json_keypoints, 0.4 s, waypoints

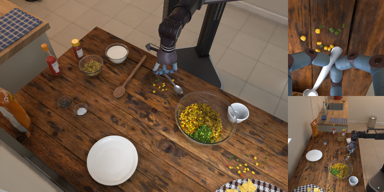R 537 -414 76, 3 -2 -100, -36 93 -3, 6, tips 0 -19 133, 7 4 132, -6 4 132. Camera 1195 -646 916, -54 11 -83, 19 98 1
{"arm": {"points": [533.9, -411.8, 195.5, 541.9, -426.2, 75.9, 532.3, -401.6, 75.2], "thumb": [0.0, -18.8, 132.8], "index": [6.5, 4.0, 132.0], "middle": [-5.9, 3.9, 132.4]}}

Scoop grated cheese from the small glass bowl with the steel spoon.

{"arm": {"points": [533.6, -411.0, 230.4, 540.4, -422.3, 110.7, 533.1, -403.7, 110.2], "thumb": [0.0, -15.5, 131.1], "index": [3.2, 2.0, 129.2], "middle": [-1.9, 1.2, 129.8]}}
